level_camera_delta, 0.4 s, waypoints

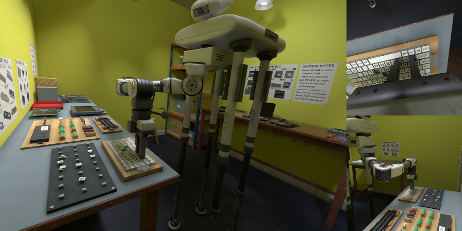R -99 252 528, 1 100 -2, 58 -2 -81, 24. Base. Camera 284, 2 21 98, 100 -8 0

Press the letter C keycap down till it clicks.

R503515494498500499500 B500500500
